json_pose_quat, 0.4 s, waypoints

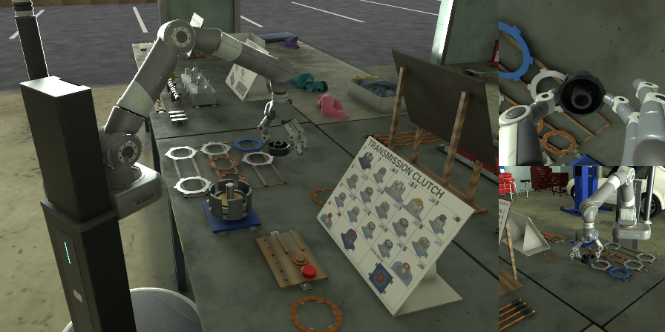R 633 -209 934, 1 0 -100, 15 -99 0, 76, tips 0 -51 176, 30 98 175, 0 48 178, -30 104 172. Base. Camera -612 -1086 1601, 69 57 -45, 64 -77 0
{"arm": {"position": [0.633, -0.209, 0.934], "rotation": [0.001, 0.997, 0.073, 0.006], "gripper": 0.076, "thumb": [0.000, -0.051, 0.176], "index": [0.030, 0.098, 0.175], "middle": [0.000, 0.048, 0.178], "ring": [-0.030, 0.104, 0.172]}, "base": [0.000, 0.000, 0.000]}

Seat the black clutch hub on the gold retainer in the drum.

{"arm": {"position": [0.539, -0.235, 0.964], "rotation": [0.000, 0.999, 0.048, -0.002], "gripper": 0.061, "thumb": [0.000, -0.035, 0.175], "index": [0.030, 0.095, 0.176], "middle": [0.000, 0.023, 0.174], "ring": [-0.030, 0.100, 0.174]}}
